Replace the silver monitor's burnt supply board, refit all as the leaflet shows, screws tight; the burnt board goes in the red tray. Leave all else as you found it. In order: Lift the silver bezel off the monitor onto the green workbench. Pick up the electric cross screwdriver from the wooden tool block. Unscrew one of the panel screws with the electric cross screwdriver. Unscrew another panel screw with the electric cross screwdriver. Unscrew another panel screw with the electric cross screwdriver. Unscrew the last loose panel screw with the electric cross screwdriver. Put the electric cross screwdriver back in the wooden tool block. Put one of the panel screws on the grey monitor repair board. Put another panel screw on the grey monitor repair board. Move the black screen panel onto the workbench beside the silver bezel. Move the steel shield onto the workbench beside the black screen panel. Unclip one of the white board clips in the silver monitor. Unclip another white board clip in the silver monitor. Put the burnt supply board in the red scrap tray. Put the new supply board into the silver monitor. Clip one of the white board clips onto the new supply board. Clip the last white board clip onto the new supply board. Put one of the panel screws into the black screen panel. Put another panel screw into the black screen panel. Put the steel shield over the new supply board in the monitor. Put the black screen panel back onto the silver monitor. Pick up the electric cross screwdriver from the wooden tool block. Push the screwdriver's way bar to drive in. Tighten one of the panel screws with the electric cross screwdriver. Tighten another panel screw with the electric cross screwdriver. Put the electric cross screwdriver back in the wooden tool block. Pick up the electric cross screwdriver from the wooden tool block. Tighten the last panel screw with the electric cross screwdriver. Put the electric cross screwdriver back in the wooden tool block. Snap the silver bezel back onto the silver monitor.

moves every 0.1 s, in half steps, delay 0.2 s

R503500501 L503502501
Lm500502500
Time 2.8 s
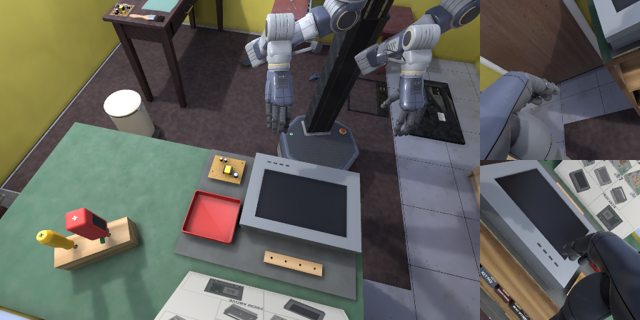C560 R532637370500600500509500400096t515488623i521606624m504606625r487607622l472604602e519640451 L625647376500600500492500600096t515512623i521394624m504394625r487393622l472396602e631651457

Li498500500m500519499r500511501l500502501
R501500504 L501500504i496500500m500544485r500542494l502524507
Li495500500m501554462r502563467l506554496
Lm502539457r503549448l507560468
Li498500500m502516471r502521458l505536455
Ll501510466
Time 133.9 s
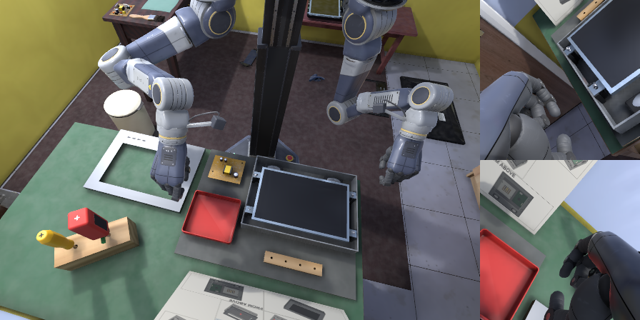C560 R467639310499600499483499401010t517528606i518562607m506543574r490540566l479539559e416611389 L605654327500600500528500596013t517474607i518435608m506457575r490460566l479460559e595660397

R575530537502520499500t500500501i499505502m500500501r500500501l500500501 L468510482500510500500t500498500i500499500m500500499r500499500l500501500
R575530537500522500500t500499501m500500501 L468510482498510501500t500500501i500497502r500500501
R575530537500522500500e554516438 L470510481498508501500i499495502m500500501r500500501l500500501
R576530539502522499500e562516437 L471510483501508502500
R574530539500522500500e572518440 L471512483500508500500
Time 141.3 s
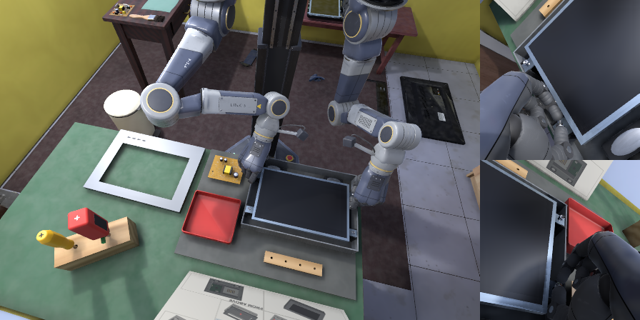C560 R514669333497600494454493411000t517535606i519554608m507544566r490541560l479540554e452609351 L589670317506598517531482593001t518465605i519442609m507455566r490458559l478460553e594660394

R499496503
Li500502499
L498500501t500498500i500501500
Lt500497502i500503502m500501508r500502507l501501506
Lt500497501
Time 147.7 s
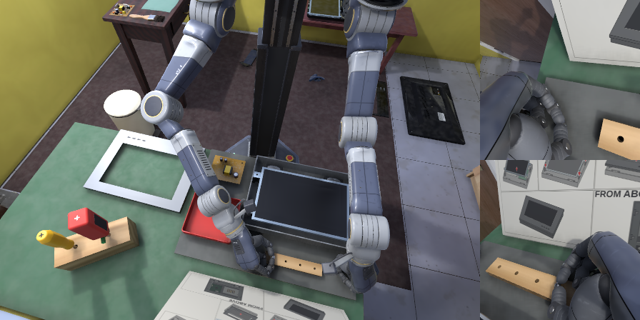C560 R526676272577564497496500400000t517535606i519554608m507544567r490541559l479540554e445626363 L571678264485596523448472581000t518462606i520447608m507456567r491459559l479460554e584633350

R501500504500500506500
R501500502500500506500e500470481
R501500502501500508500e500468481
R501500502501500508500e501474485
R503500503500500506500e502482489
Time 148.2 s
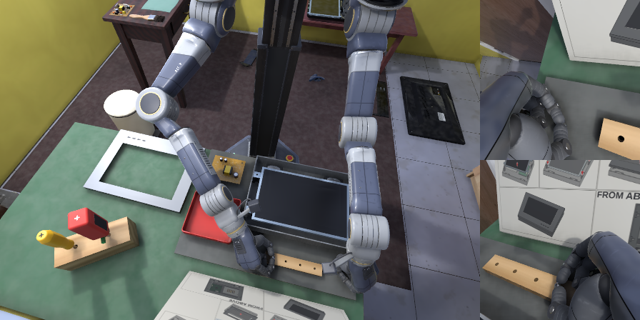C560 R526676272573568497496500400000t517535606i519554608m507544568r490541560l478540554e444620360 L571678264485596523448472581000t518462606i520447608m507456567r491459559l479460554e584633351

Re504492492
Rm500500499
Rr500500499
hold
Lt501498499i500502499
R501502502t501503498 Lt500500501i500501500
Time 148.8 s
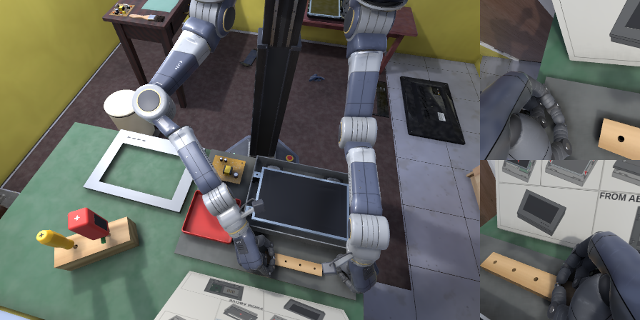C560 R526676272570571497496500400000t517535606i519554608m507544567r490541560l478540554e444616357 L571678264485596523448472581000t518462606i520447608m507456567r491459559l479460554e584633351

R501504502l501500499 Lt500502500i500498500
R501504504r500501499 Lt500503500i500497500
R499502504 Lt500507500i499491500m500500502r500500502l500500501
R499502503 Li499491500m500501504r500501503l500501503
Lt500504500m500501505r500502503l500501504
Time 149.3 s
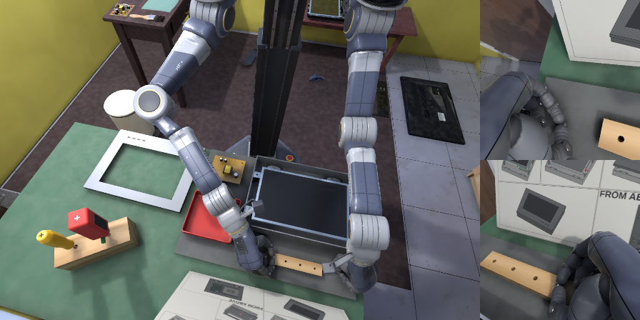C560 R526677272570571497496500400000t517535606i519554608m507544567r490541559l479540554e445617358 L571678264485596523448472581000t518464607i519445608m507456567r491459559l479460554e584633351

Lm499500505r500501503l500501504
Li499499500l500500502
Lr500500502l500500502
Lm500500501
Lr499500502
hold
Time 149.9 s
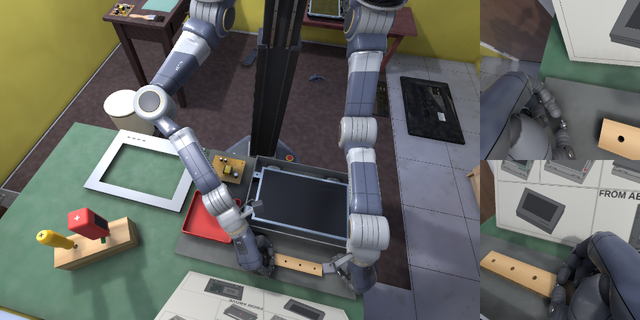C560 R526677272570571497496500400000t517535606i519554608m507544567r490542559l479540553e445617358 L571678264485596523448472581008t518469607i518437608m506456574r491460564l478461559e584633351

Lr500499501
hold
R501502504
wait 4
R501502504
hold
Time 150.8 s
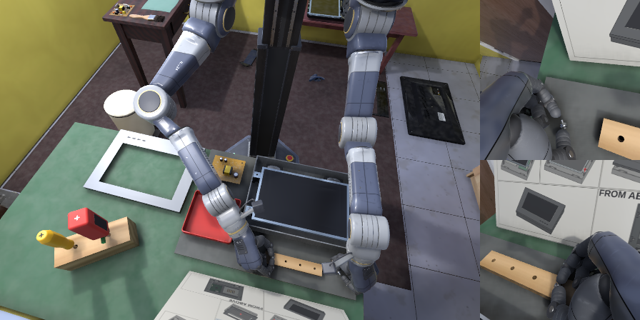C560 R526677272570571497496500400000t518535606i519554608m507544567r490542559l479540553e445617358 L571678264485596523448472581008t518469607i518437608m506456574r490460566l478461560e584633351

hold
Rt500502499r500500501
R503500503l500500501
Rm500500501
R501498504
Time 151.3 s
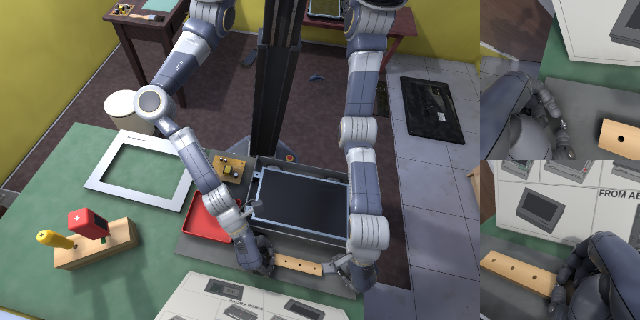C560 R526677272570571497496500400000t518535606i519554608m507544567r490542559l479540554e445617358 L571678264485596523448472581008t518469607i518437608m506456574r490460566l478461560e584633351

hold
R501500502
hold
hold
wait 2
R499500503
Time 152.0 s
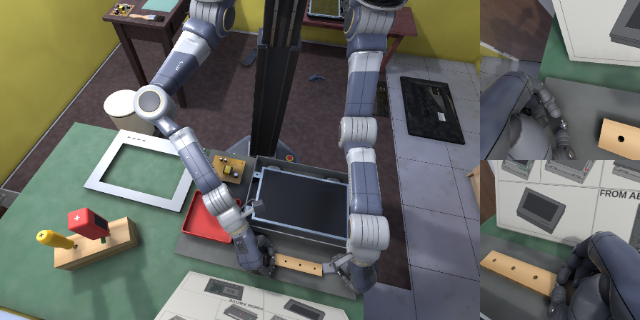C560 R526677272570571497496500400000t517535606i519554608m507543568r490542560l478540554e445617358 L571678264485596523448472581008t518469607i518437608m506456574r490460566l478461560e584633351

R497500503
hold
R497500503
hold
hold
hold
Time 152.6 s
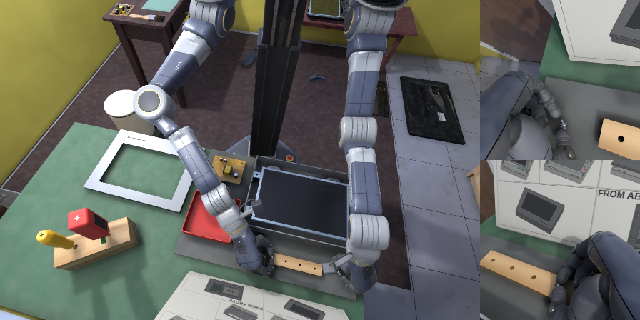C560 R526677272570571497496500400000t517535606i519554608m507543568r490542560l478540554e444617358 L571678264485596523448472581008t518469607i518437608m506456574r490460566l478461560e584633351

hold
hold
hold
R503500501i501497498
hold
R503500503t499503499
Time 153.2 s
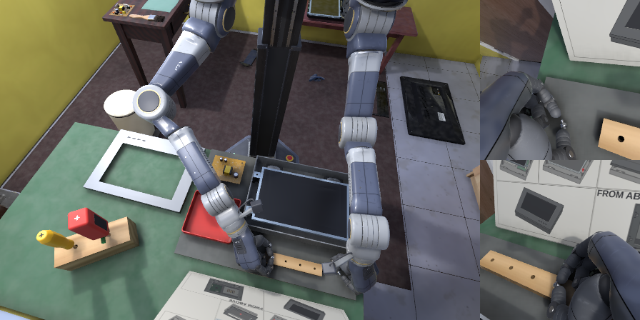C560 R525677272570571497496500400000t517535606i519554608m507543568r490542560l478540554e444617358 L571678264485596523448472581008t518469607i518437608m506456574r490460566l478461560e584633351

Rm500500499
hold
Rt500503499
R501502502r500500499
Rl500500499
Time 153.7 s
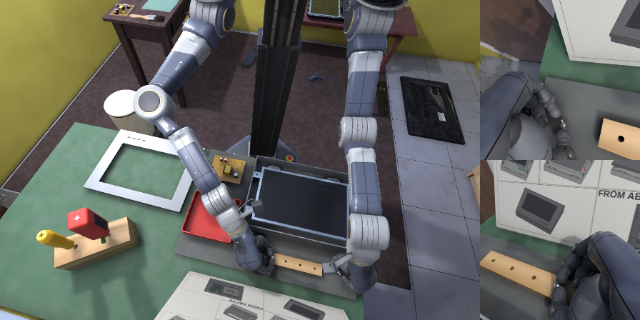C560 R526677272570571497496500400000t517535606i519554608m507544567r490542560l478540554e444617358 L571678264485596523448472581008t518469607i518437608m506456574r490460566l478461560e584633351

hold
hold
Rt500502499r500500501l501500500
Rm500500501l501500501
R499500503i500498499
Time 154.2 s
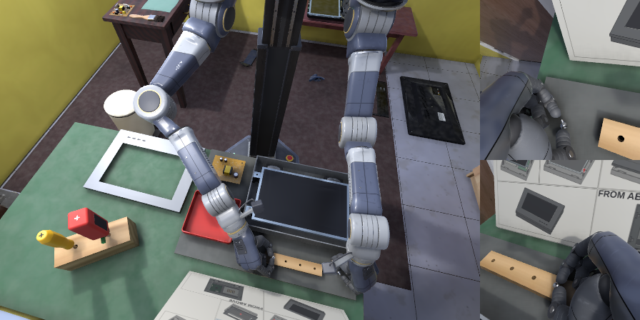C560 R526677272570571497496500400000t517535606i519554608m507544567r490542559l478540554e445617358 L571678264485596523448472581008t518469607i518437608m506456574r490460566l478461560e584633351

hold
hold
hold
hold
hold
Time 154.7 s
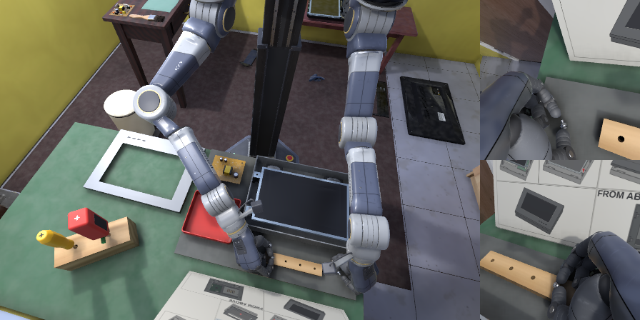C560 R526677272570571497496500400000t517535606i519554608m507543568r490542560l479540554e444617358 L571678264485596523448472581008t518469607i518437608m506456574r490460566l478461560e584633351

hold
Rt500501500i500499500
Rt501500500i500499500
Rt500498500i500502500
Rt500497500i500503500
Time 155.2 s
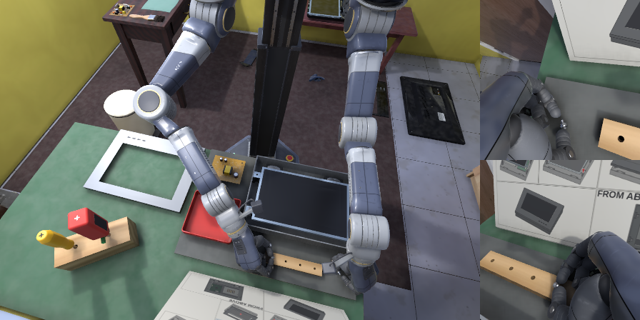C560 R526677272570571497496500400000t517535606i519554608m507543568r490542560l479540554e444617358 L571678264485596523448472581008t518469607i518437608m506456574r490460566l478461560e584633351

Rt500494500i499508500m500500501r500500501l500500501
Rt500497500i499507500m500500503r500499503l500499502
Ri499505500m500500505r500498503l500498503
Rr500499503
Rm500500503r500500502l500500502
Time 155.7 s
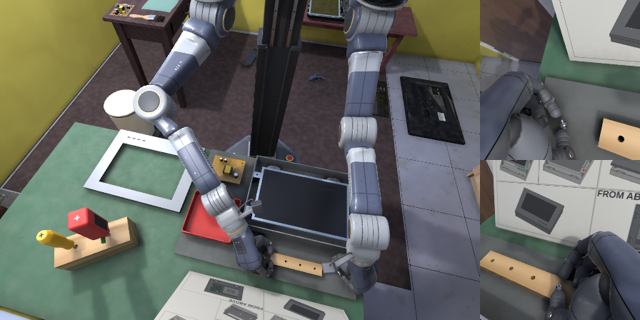C560 R526677272570571497496500400007t517530606i518562608m507543570r490541562l479540556e444617358 L571678264485596523448472581008t518469607i518437608m506456574r490460566l478461560e584633351

Rr500500502
Rr500500502l501500501
Rl501500501
hold
R501494502 L501494502
R501482502e497482492 L501480502498504501500
R501470504e493472492 L501476502496512501500
R501466504e491470493 L501488504496524501500
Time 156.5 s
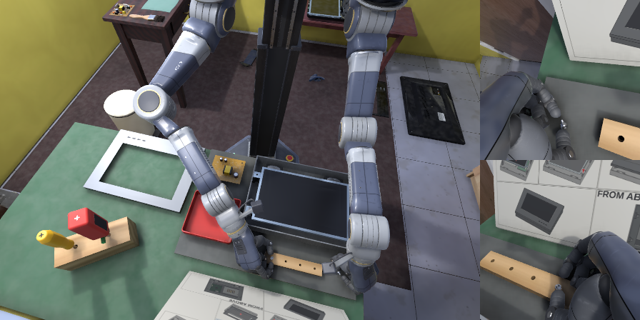C560 R526676271570571497496500400007t517531606i518563608m507543574r490540566l479539559e444617358 L571678264485596523448472581008t518469607i518437608m506456574r490460566l478461560e584633350

R500462506e488462491 L501498502494532500500
R499456509501500502500e486450490 L499502503492534501500
R498452518500500506500e484436491 L499502503492536503500
R494452530501502510500e480432497 L499502503492536503500
R492460543503504514500e477450506 L499500503492536501500
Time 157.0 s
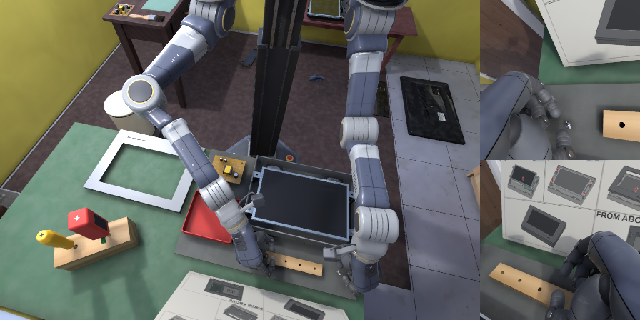C560 R525666272570572497496500400007t517531606i518563608m507543574r490540566l479539559e441606356 L571675264490597521468476592008t518469607i518437608m506456574r490460566l478461560e587636353

R489474553504504518500e475470513 L499500503492536501500
R488484555502504518500e479486514 L499500503492536503500
R487492558502506518500e478488516 L499500503492536503500
R487492558503506520500 L499500503492536501500
R487494558503504520500 L499502503492534501500
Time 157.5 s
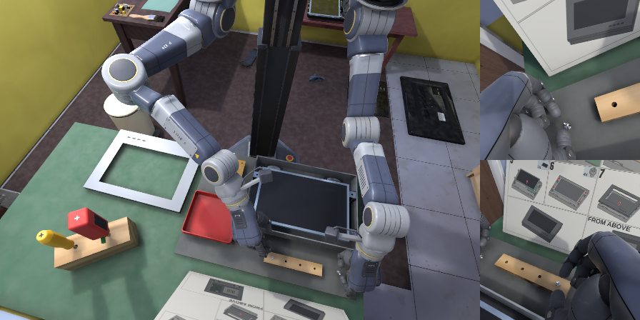C560 R522657283559581496492501400007t517531606i518563608m507543574r490540566l479539559e434596358 L571675264495598517503483598008t518469607i518437608m506456574r490460566l478461560e590639356

R487494558503504520500 L499502503492534503500
R487494558503504520500e494472502 L501500502494536502500
R487494558503504520500e496472501 L501500502492536503500
R487496558505504519500e500472500 L499500503492536503500e511492494
R487496558504504518500e502472495 L499502504492536501500
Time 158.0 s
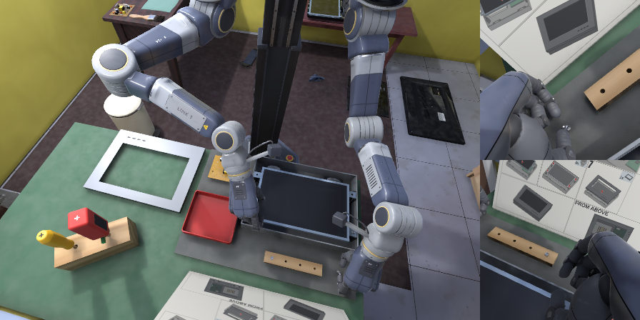C560 R517655298543590495487501401007t517531606i518563608m507543574r490540566l479539559e430591361 L571675264499599511536490593008t518469607i518437608m506456574r490460566l478461560e593639356

R487498558503504520500e504472494 L499502504492536501500
R487494553503504520500e506476494 L500498500492536503500
R490496548504504516500e510478492 L501500502494536502500e507482485
R491496541503504514500 L501500504494532500500
R493498532502502512500 L501498502494526500500
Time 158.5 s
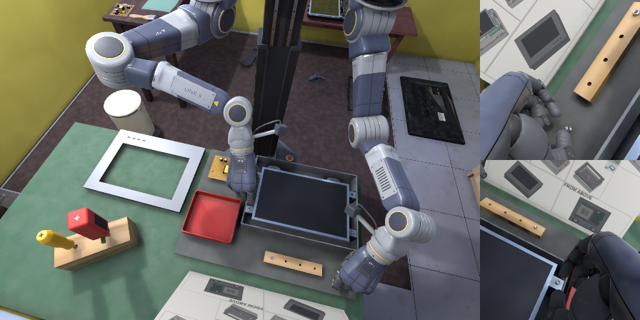C560 R512653314525597495482500402007t517531606i518563608m507543574r490540566l479539559e430585361 L570675264500600504566497575008t518469607i518437608m506456574r490460566l478461560e596638355

R495502523 L499504504496516501500
R499500509501500502500
hold
hold
L500516500500506500500
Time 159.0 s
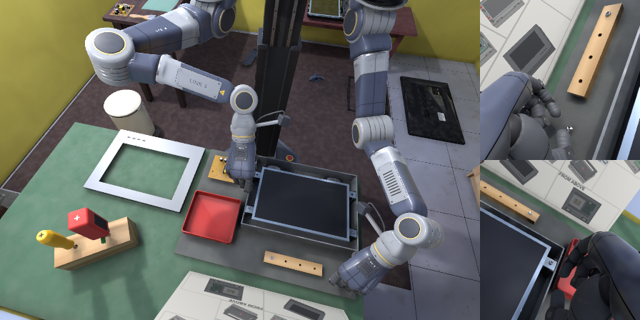C560 R510653321518598496480500402007t517531606i518563608m507543574r490540566l479539559e431582360 L570675264500600500579500561008t518469607i518437608m506456574r490460566l478461560e597635353

L500532500500512500500
L498530501
L501518502
L501508504
L501504504
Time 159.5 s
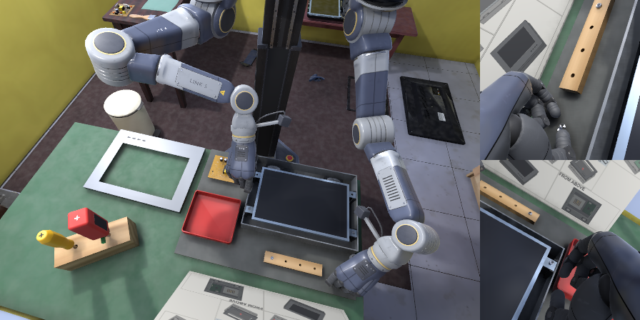C560 R510653320517598497480500402007t517531606i518563608m507543574r490540566l479539559e431582360 L570680263500600500582500557008t518469607i518437608m506456574r490460566l478461560e596634352

hold
hold
Lt500495500i501505500
hold
Li501505500
Li501505500
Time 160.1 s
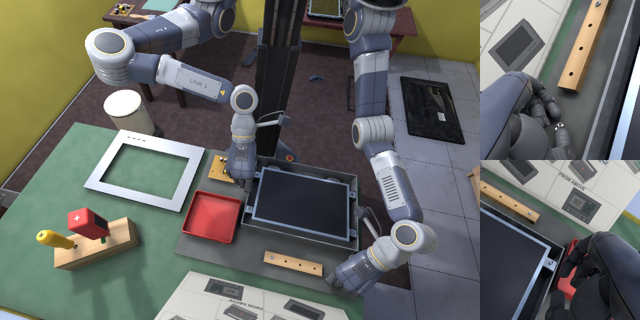C560 R510653320517598496480500402007t517531606i518563608m507543574r490540566l479539559e431582360 L570680263500600500582500557004t518467607i518439608m506456574r490460566l478461560e596635352

Lt500499500i500505500
Lt500498500i500503500
Lt500500499i500501499m500500499r500500499l501500499
Lt500499498i500502498m500500497r500500497l501500497
hold
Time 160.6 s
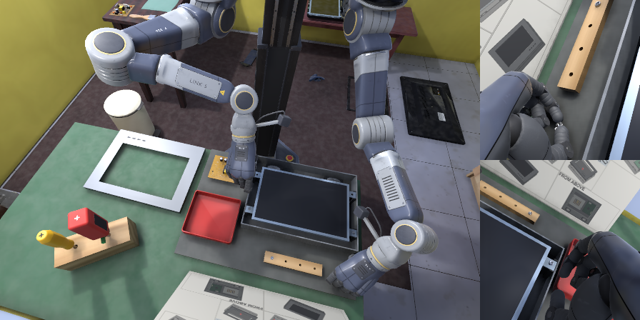C560 R510653321517598496480500402007t517531606i518563608m507543574r490540566l479539559e431582360 L570680264500600500582500557000t518464607i519444609m506456574r490460566l478461560e596635352

Lt500497499i500504499m500500497r500500497l500500497
Lm500500497r500500497
Lm500500497l500499498
Lm500500497r500499498l500499498
L501494502i500502499
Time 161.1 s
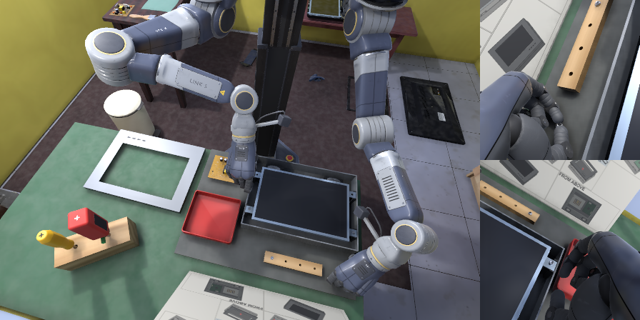C560 R510653320517598496480500402007t517531606i518563608m507543574r490540566l479539559e431582360 L570680264500600500582500557000t517465606i519445608m506456569r490460561l479461556e596635352

L501480502
L496474501503496503500
L492480503510492509500t500499499m500500501l500500501
L490488501514486514500
L488494502514482516500
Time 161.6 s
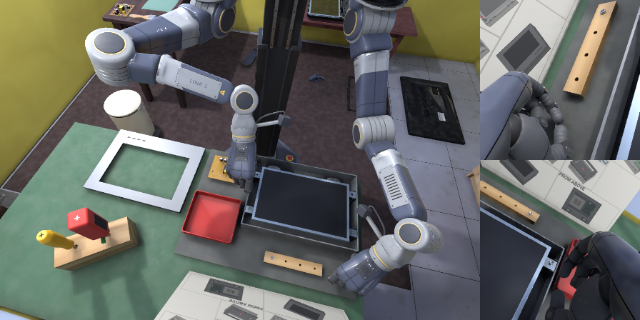C560 R510653320517598496480500402007t517531606i518563608m507543574r490540566l479539559e431582360 L570676264498600502581500559000t518464606i519445608m506456567r490459560l479460554e596634352

L486498503515482518500
L486498503515482518500
L488500502515480518500
L488500502515480518500
L487500505515482518500
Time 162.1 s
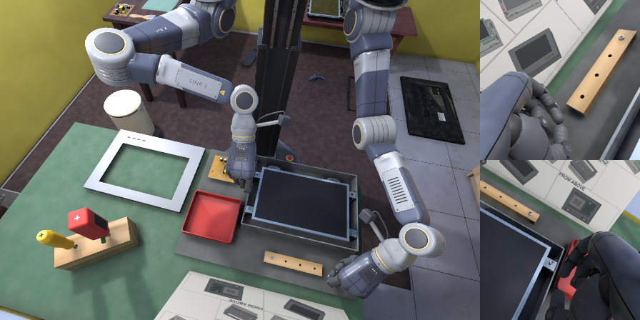C560 R510653320517598496480500402007t517531606i518563608m507543574r490540566l479539559e431582360 L566675264481597514570503571000t517464605i519445608m506456568r490459560l478460555e595632350

L487500505515482518500i500503498
L487502505515480518500i501503498
L486500503515480518500
L488500502517482517500
L489502504517482517500
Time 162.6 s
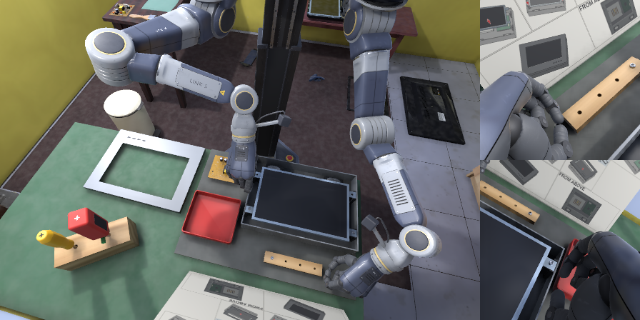C560 R510653320517598496480500402007t517531606i518563608m507543574r490540566l479539559e431582360 L561675265461589523555503584000t517464605i519446608m506456568r490459560l478460555e594633350

L487502505515480518500
L487502505515480518500
L489500504514482516500
L491500505512486515500
L493500505508490510500
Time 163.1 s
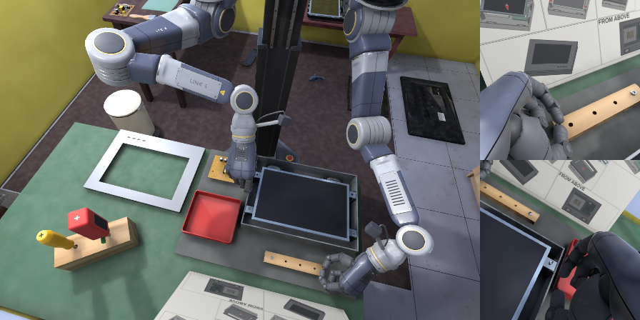C560 R510653320517598496480500402007t517531606i518563608m507543574r490540566l479539559e431582360 L557674265442577527539497592000t517464605i519446608m506456568r490459560l478460555e593635352

hold
hold
hold
L494504502
L488504502
L485504501
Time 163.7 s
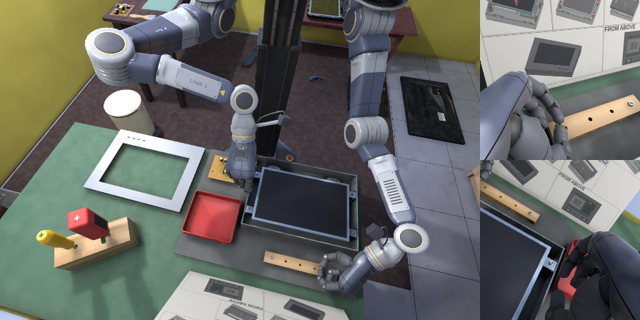C560 R510653320517598496480500402007t517531606i518563608m507543574r490540566l479539559e431582360 L556674265436572527533495594000t517464605i519446608m506456568r490459560l478460555e592636353

L487504500
L490504501
L494506502
L497506503
L499502503501500502500
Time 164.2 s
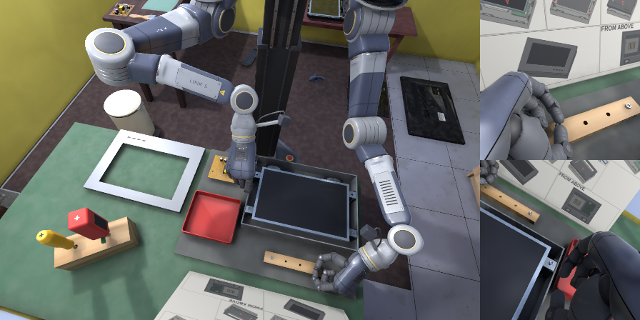C560 R510653320517598496480500402007t517531606i518563608m507543574r490540566l479539559e431582360 L552675265436572527533495594000t517464605i519446608m506456568r490459560l478460555e591636353

hold
hold
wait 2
L501502502
L501504502
hold
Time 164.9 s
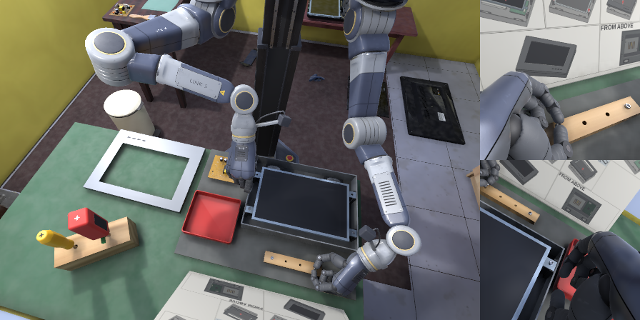C560 R510653320517598496480500402007t517531606i518563608m507543574r490540566l479539559e431582360 L552676265435571527533495594000t517464605i519446608m506456568r490459560l478460555e591636353

hold
hold
L501502504
hold
L501502504
L501502504
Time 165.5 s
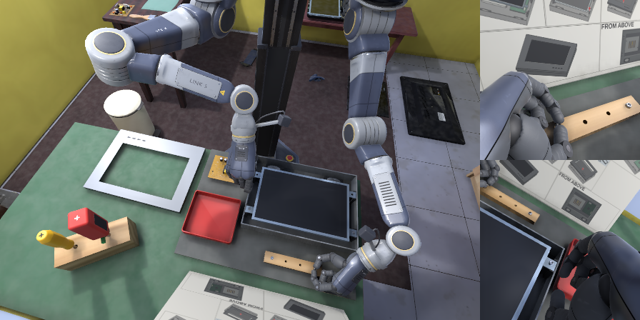C560 R510653320517598496480500402007t517531606i518563608m507543574r490540566l479539559e431582360 L552676265435571527533495594000t517464605i519446608m506456568r490459560l478460555e591636353

hold
L501502504
hold
hold
hold
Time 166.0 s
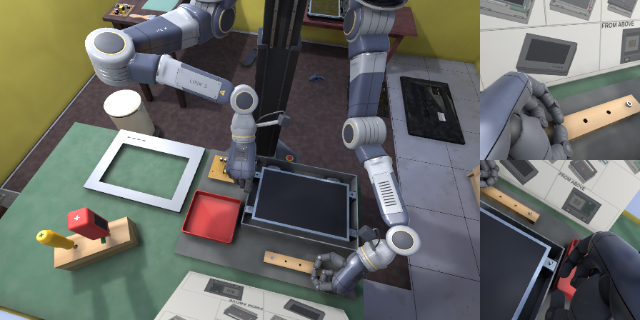C560 R510653320517598496480500402007t517531606i518563608m507543574r490540566l479539559e431582360 L552676265435571527533495594000t517464605i519446608m506456568r490459560l478460555e591636353

L499500503
hold
hold
hold
L499502503
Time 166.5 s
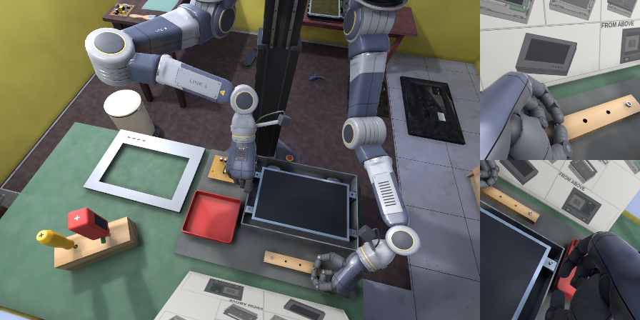C560 R510653320517598496480500402007t517531606i518563608m507543574r490540566l479539559e431582360 L552676265435571527533494594000t517464605i519446608m506456568r490459560l478460555e591636353

hold
hold
L501500502
hold
hold
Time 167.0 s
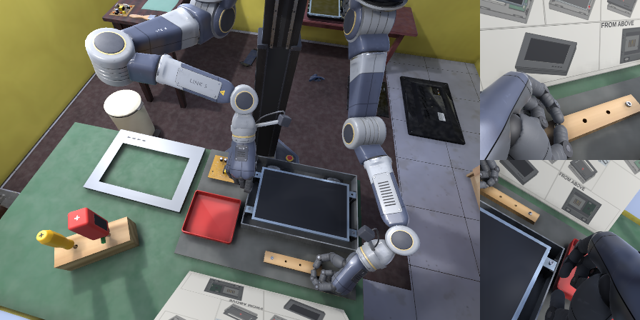C560 R510653320517598496480500402007t517531606i518563608m507543574r490540566l479539559e431582360 L552677265435571527533495594000t517464605i519446608m506456568r490459560l478460555e591636353

L501500504
hold
L502502506
L502502506
hold
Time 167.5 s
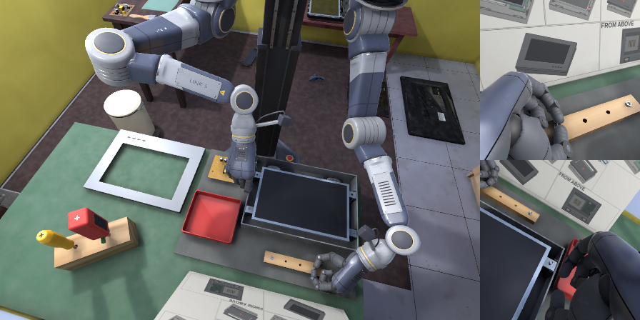C560 R510653320517598496480500402007t517531606i518563608m507543574r490540566l479539559e431582360 L552677266435571527533495594000t517464605i519446608m506456568r490459560l478460555e591636353

Lt500499500
hold
Lt500499500
Li500501500r499500501
Lt500501500i499498500m500500502r499500502l501500501
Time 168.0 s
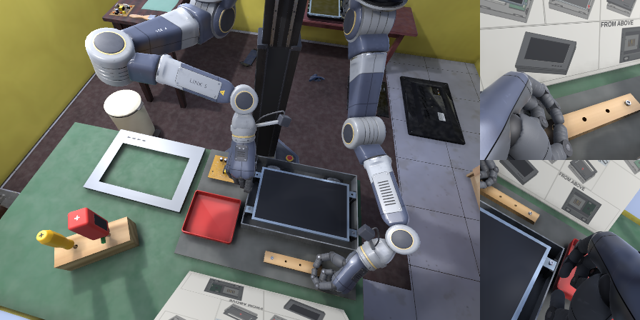C560 R510653320517598496480500402007t517531606i518563608m507543574r490540566l479539559e431582360 L552677266435571527533495594000t518463605i520448607m506456568r490459560l478460555e591637353

Lt500504502i499493501m500501503r500500503l500500502
Lt500506501i498490501m500500505r500499503l500500503
Lt500505501i499492501m500500505r500500502l500500502
Lt500503500m500500502r500500502
Lm500500501l500501501
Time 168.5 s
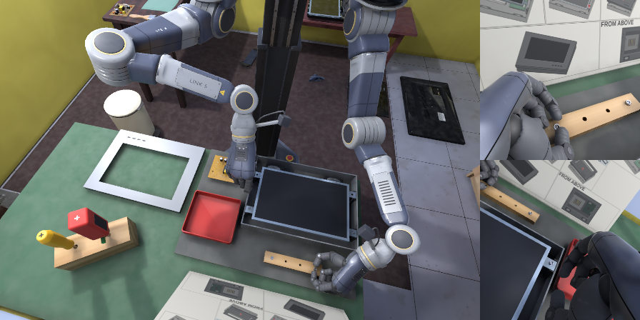C560 R510653320517598496480500402007t517531606i518563608m507543574r490540566l479539559e431582360 L552677266435571527533495594004t518467607i518440608m506457572r490458563l478460558e591637353

hold
Lr500501501
Ll501500501
Lr500501501
L501496504499500498500
L503474503499500496500
L506454504495498491500
L511454507489498483500
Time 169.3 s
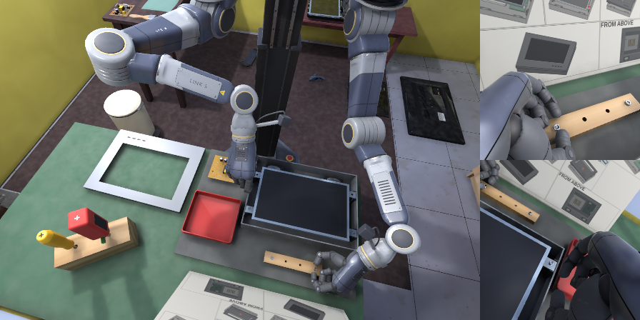C560 R510653320517598496480500402007t517531606i518563608m507543574r490540566l479539559e431582360 L552676266436572527533494594007t517469607i518437608m506457574r490460566l479461560e591637354

L514464510487498475500
L513470508487498475500
L511480507491498480500
L506490504496498489500
hold
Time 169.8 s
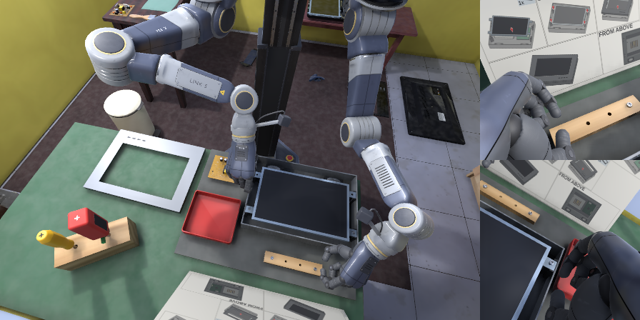C560 R510653321517598496480500402007t517531606i518563608m507543574r490540566l479539559e431582360 L556665267450585517530498595007t517469607i518437608m506457574r490460566l479461560e591641358

hold
hold
Lt501503504i499496506
Lt500514514i497483515
Lt500528517i497468516
Lt500536511i499465507
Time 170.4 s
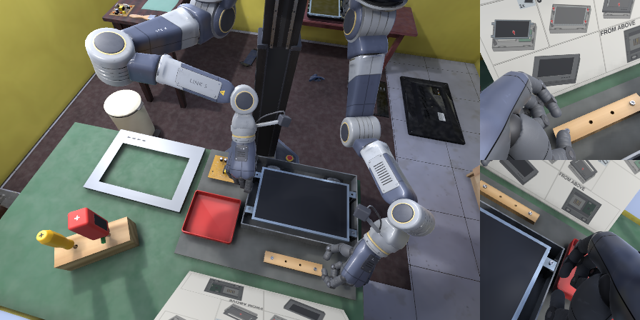C560 R510653320517598496480500402007t517531606i518563608m507543574r490540566l479539559e431582360 L556665267453587517530498596011t518471610i517434613m506457574r490460566l479461560e591641358

Lt499528503
Lt497515498i500490498
Li500497500
hold
hold
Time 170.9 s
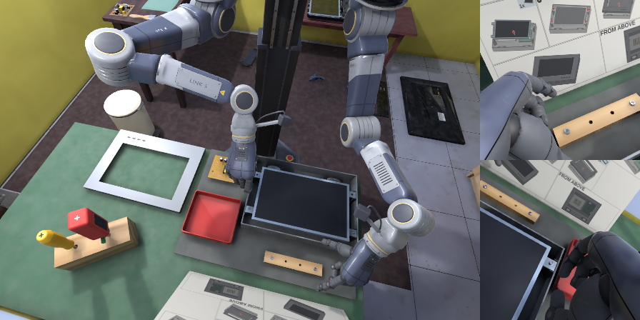C560 R510653320517598496480500402007t517531606i518563608m507543574r490540566l479539559e431582360 L556665267453587517530498595071t516511623i515394624m506457574r490460566l479461560e591641358

Ri500501501
Rt501496506i499506508
Rt501483516i497520516
Rt500470517i497534514
Rt500468510i499533506
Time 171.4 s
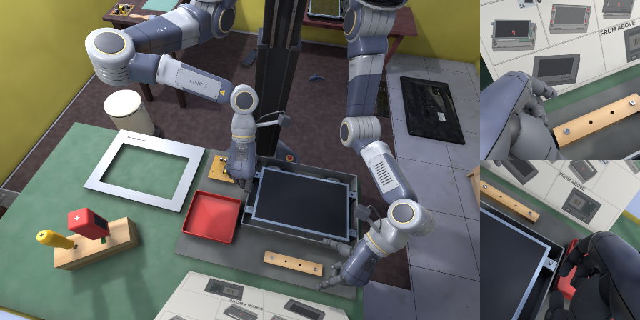C560 R510653320517598496480500402013t518528610i517568614m507543574r490540566l479539559e431582360 L556665267453587517530498595071t515512623i515396624m506457574r490460566l479461560e591641358

Rt499476501
Rt498488499i501507499
Rt497494499
Rt498497499i500501500
hold
